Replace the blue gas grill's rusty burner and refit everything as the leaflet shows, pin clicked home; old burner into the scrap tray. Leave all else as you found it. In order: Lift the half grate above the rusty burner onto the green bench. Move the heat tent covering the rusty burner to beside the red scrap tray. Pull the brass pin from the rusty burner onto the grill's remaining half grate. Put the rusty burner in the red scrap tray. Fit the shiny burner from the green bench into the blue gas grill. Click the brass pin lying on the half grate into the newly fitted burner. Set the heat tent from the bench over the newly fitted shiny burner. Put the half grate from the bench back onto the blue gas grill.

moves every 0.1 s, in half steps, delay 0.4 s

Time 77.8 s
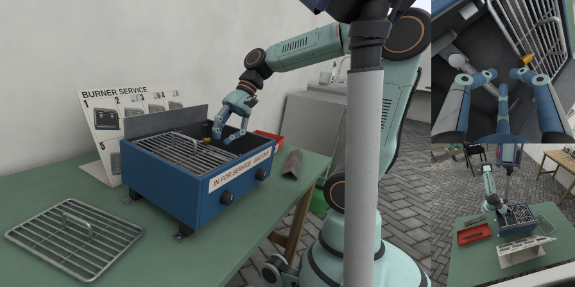C521 R507559420458582461411473538025t500479647i518511647m482510646e598484391

R492494491453542490500
R493496490453540490500
R493498490456536491500
R492500491457530490500
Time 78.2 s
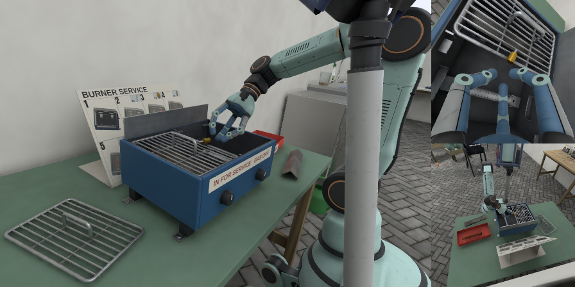C521 R506557417445569452434499575025t500479647i518511647m482510647e597484389

R492502491464522493500
R492504491475516495500
R496504493486510497500
R498502497494504499500
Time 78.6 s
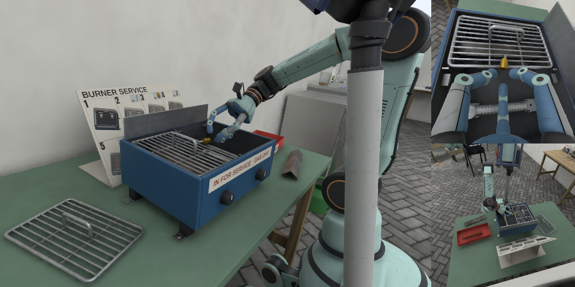C521 R504556415437556447457532584025t500479647i518511647m482510647e595484389

hold
hold
hold
R491506494502496499500
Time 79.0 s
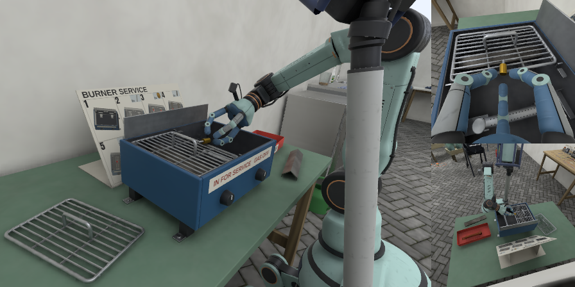C521 R502556414434551445465544583025t500479647i518511647m482510647e594484390

R482512488502494499500
R481510486
R486504485
R492502491
hold
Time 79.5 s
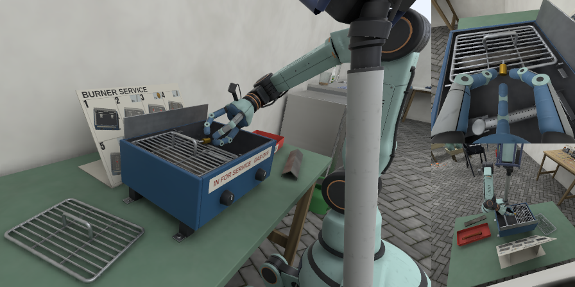C521 R502557413434551445465544583025t500479647i518511647m482510647e594484391

hold
Rt500501500i499499500m501500500
Rt500504498i495497498m505497498
Rt500505500i496497500m504498500
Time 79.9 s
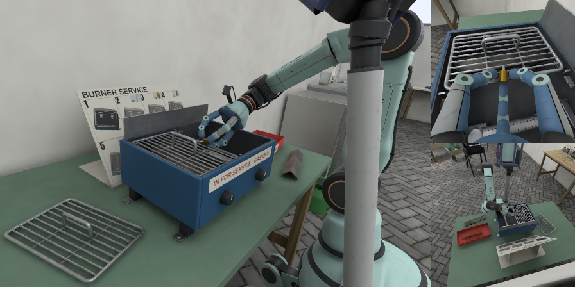C521 R498558410435552444463544582025t500479647i518511647m482510647e593484393

Ri496498500m504498500
Rt500503501i497498501m502498501
Rt500504500i496498500m504498500
Rt500505500i496498500m500499500
Rt500505497i493496496m507496496
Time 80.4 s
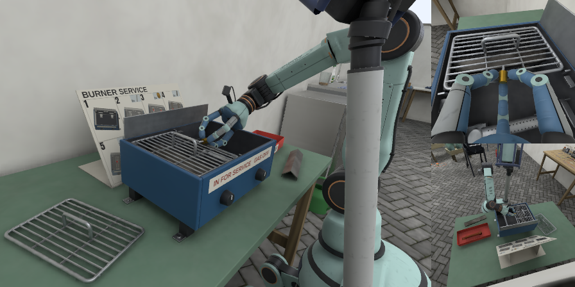C521 R498558410435551444463544582018t500483646i515508646m486509646e593484393

Rt500512493i484490489m517490489
Rt500517489i477486483m524486483
Ri479487485m523487484
Rt500516491i480488486
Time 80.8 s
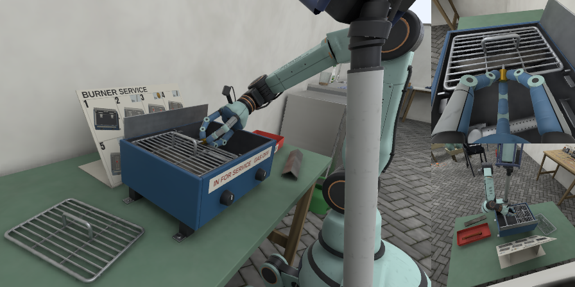C521 R498558410435551444463544582014t500485647i513508647m486508647e593484393

hold
hold
R507490507
R513480513
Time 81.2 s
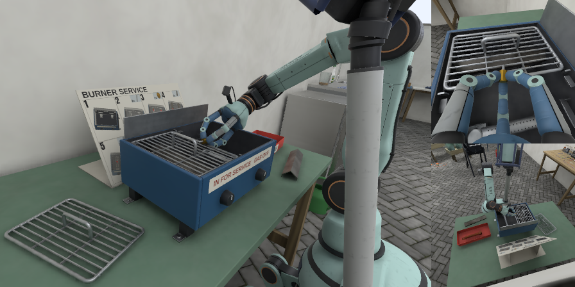C521 R498558410435552444463544582011t500487646i511507646m487508646e593484393

R514470515507498503500t500517491i478486484m526485482
R510466515516494506500t500517490m525486483
R504472517530490509500t500518490i477486483m525486482
R500484522544486512500
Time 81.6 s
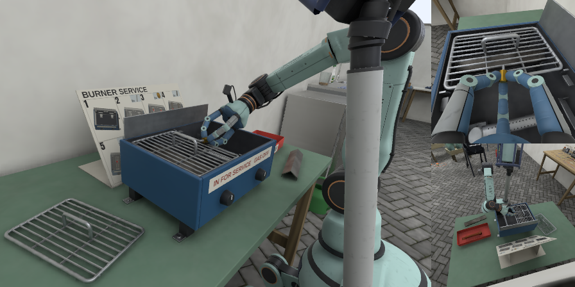C521 R500556412435551444463544582011t500487646i511507646m488507646e594484392

R498490523555480514500
R496498524556478513500
R495502525560476511500
R496504524560476508500
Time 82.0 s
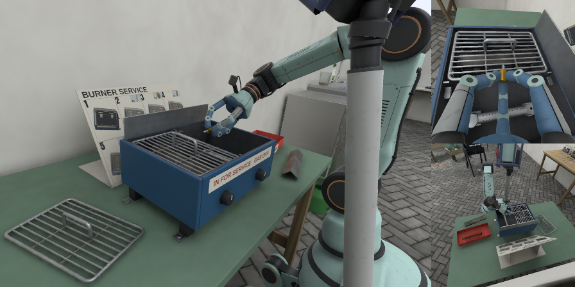C521 R501551416435559452455522587011t500487646i511507646m488507646e598484388

R496504524559474507500
R495506525558472505500
R492510524558470500500
R493512522557470496500
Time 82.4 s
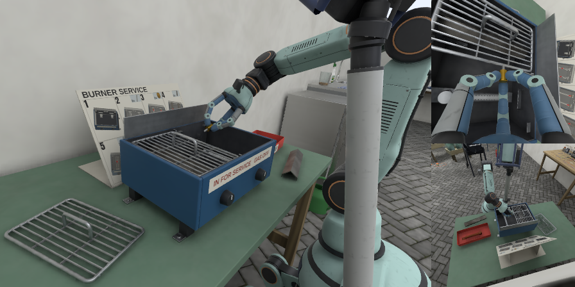C521 R500551422437571469440480578011t500487646i511507646m488507646e603485386

R494512523556470494500
R494512523555468493500
R493516522553468489500
R491518523552468485500
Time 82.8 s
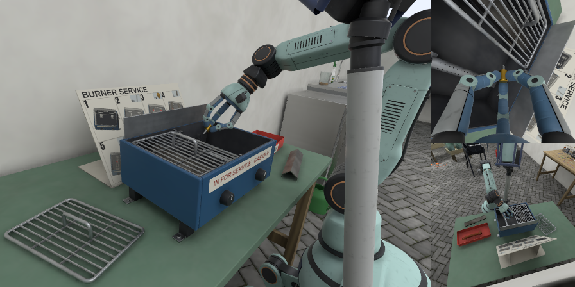C521 R499553427440579486428454552011t500487646i511507646m488507646e606485387

R490520525553466482500
R490522525552466480500
R491524523545470480500
R490528521539472479500
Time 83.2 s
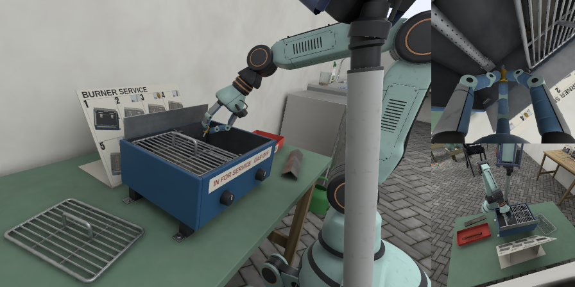C521 R498557432446584507417446511011t500487646i511507646m488507646e608485392

R490528518528480484500i476487482
R492528513519488490500
R494516506
R499504503503498498500
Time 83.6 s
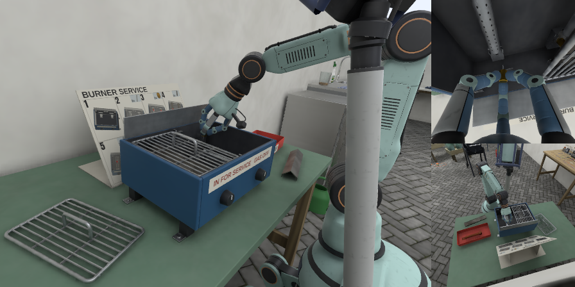C521 R496562438455585526412462472011t500487646i511507646m488507646e604485397

R501500502
hold
hold
hold
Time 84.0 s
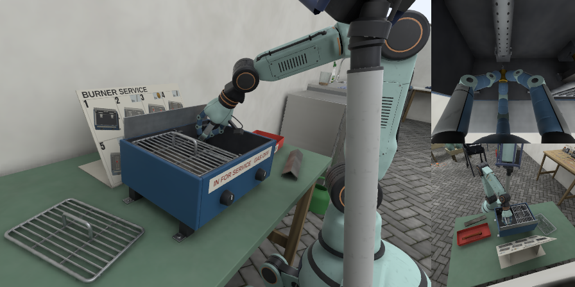C521 R494567441458585532412472461011t500487646i511507646m488507646e599485400

R495514503498500497500
R488528508496500493500
R489532505496500493500
R496526501
R500514500
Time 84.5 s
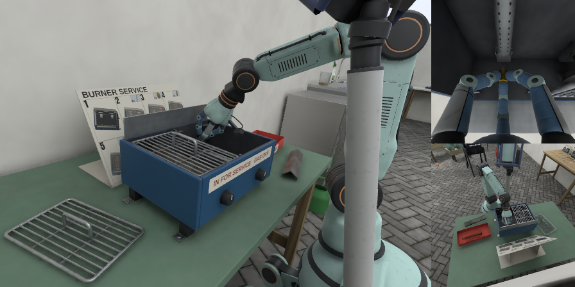C521 R494568441459586532412473461011t500487646i511507646m488507646e598485401

hold
hold
R500500500
R500502500
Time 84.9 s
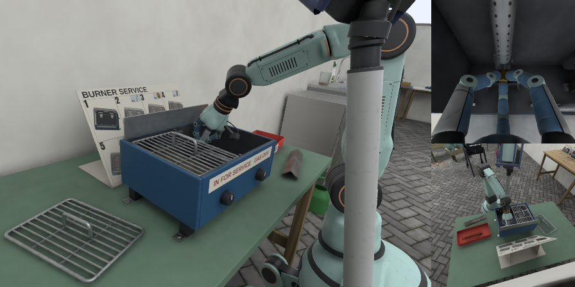C521 R493574442462587530411475461011t500487646i511507646m488507646e593485402

R500506500
R500508500
R500510500
R500512500
R500512500
R500514500
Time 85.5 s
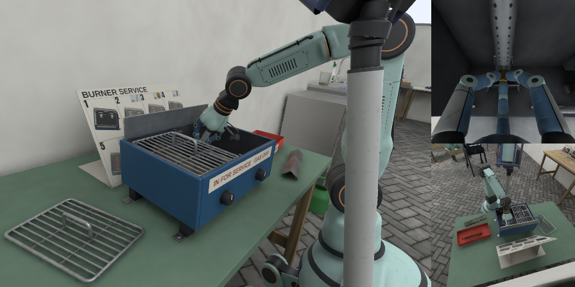C521 R493575442462587530411475461011t500487646i511507646m488507646e593485402

R500514500
R500514500
R500516500
R498520501
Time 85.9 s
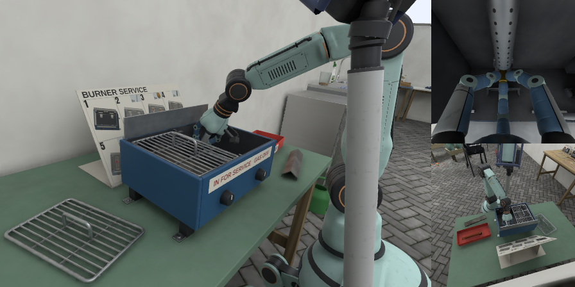C521 R493577442462587530411475461011t500487646i511507646m488507646e592485402

R498522501
R498520501
R498500501
hold
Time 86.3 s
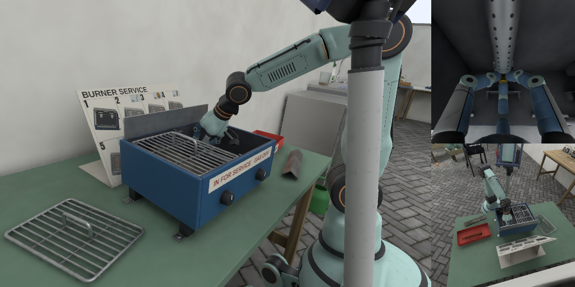C521 R493578442461587531412474461011t500487645i511507645m488507646e592485402

Rt500519489
hold
hold
hold
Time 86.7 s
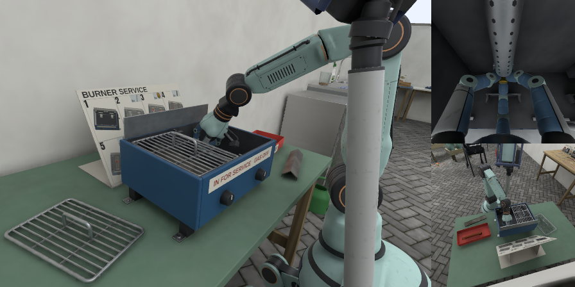C521 R493579442462587531411475461011t500487645i511507645m488507646e591485402

R498500501
R498498501
hold
R500498500i476486483m524486483
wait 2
Rt500510495i487493492m513492493
R500498500t500501500i499500500m501500500
Rt500498500i502501500m498501500
R500494500t500496500i503502500m497502500
R501480497
R504464495t500501500i499500500m500500499
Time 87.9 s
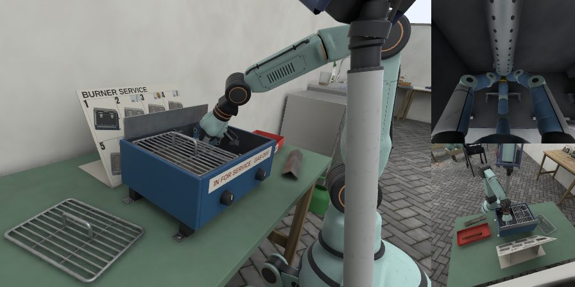C521 R493579442462587530411475461012t500486646i512507646m487508646e591485402

R513446491t500489500i510505500m490505500
R521434489499502498500t500476501i521511501m479511501
R534428497492504496500t500467501i531517501m470517501
R544428509487504494500t500469500i528516500m472516500
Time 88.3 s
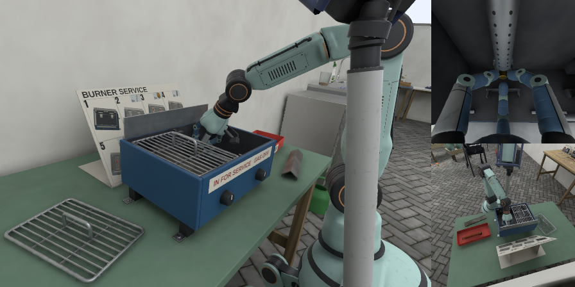C521 R493574441462587530411475461018t500483646i514509646m485509646e594485402

R554436524480508492500
R562446536473512489500
R564462547470514486500
R566476553471516485500t500498500m499501500
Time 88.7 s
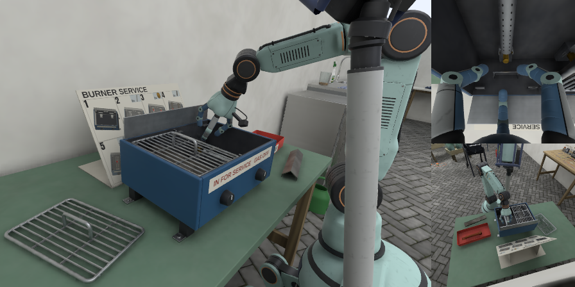C521 R499561440464589528410475463069t500457647i537521647m463521647e601485399

R567490554472518483500
R569504555472520483500
R571518554476520482500
R573528550479522483500
